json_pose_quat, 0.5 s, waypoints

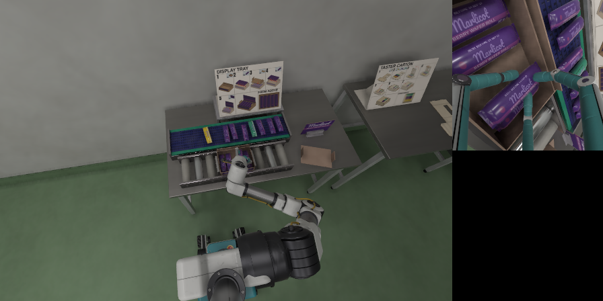R 551 -187 36, 63 -21 -75, 37 -77 53, 30, tips 0 -23 199, 13 8 197, -21 13 199. Base. Head -10 62. Camera 39 -19 1111, 46 -8 -88, -17 -99 0
{"arm": {"position": [0.551, -0.187, 0.036], "rotation": [0.206, 0.893, 0.273, 0.292], "gripper": 0.030, "thumb": [0.000, -0.023, 0.199], "index": [0.013, 0.008, 0.197], "middle": [-0.021, 0.013, 0.199]}, "base": [0.000, 0.000, 0.000], "head": [-0.173, 1.083]}

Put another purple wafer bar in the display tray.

{"arm": {"position": [0.551, -0.188, 0.023], "rotation": [0.201, 0.893, 0.274, 0.294], "gripper": 0.015, "thumb": [0.000, -0.017, 0.197], "index": [0.014, 0.009, 0.198], "middle": [-0.014, 0.005, 0.196]}, "head": [-0.172, 1.083]}
